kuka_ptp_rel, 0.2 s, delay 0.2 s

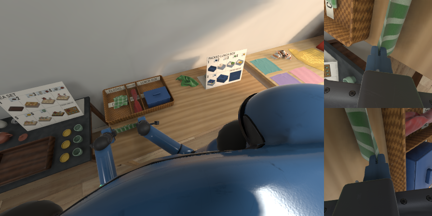R joints -40 -5 110 -24 -76 -50, 463 -7 854, 61 0 -79, 79 0 61, 2. L joints 0 -17 121 0 -66 -90, 461 218 855, 61 1 -79, -79 -1 -61, 2. Torso joints 686. Base. Camera 94 -24 1597, 49 -18 -85, -35 -94 0

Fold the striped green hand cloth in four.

R: PTP_REL {A1 -2.03, A2 -2.12, A3 -0.46, A4 -2.25, A5 2.43, A6 3.18}
R: GRIP(0.3)
L: PTP_REL {A1 0.09, A2 -2.70, A3 -0.61, A4 0.20, A5 4.55, A6 -0.11}
L: GRIP(0.0)
